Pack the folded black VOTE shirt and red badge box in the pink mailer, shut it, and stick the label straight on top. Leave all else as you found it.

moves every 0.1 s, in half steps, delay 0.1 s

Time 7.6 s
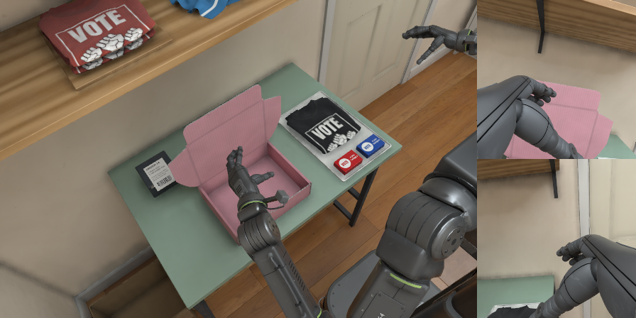C555 R613690471421561497475472593081t513490603i518589604m503590605r489590602l476588586e702700401 L492678369535546582577536447080t513510603i518411604m503411605r489410602l476412586e532701265

R415662480506510446500e454516539
R416654471517508446500e452514540
R420638462527506449500e452510540
R424620455539502453500e453508538
R428598448547498462500e455506537
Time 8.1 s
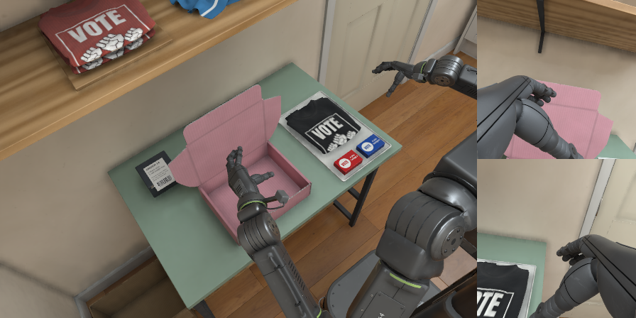C555 R597722468446584504472478593081t513490603i518589604m503590605r489590602l476588586e693703408 L492678369535546582577536447080t513510603i518411604m503411605r489410602l476412586e532701265

R432576441554492470500e458502537
R435556434557486478500e462500534
R442540431557480487500e465496531
R448526427553476494500e470496527
R454516428548474498500e476494524
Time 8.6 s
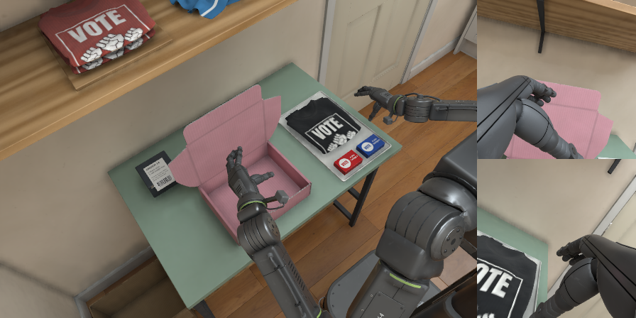C555 R584738458464587532462454580081t513490603i518589604m503590605r489590602l476588586e684704414 L492678369535546582577536447080t513510603i518411604m503411605r489410602l476412586e532701265

R463510433540474501500e480494521
R472504442532476503500e484494517
R480502456523482503500e489496512
R490500472514488503500e494498508
R495500484e495498504
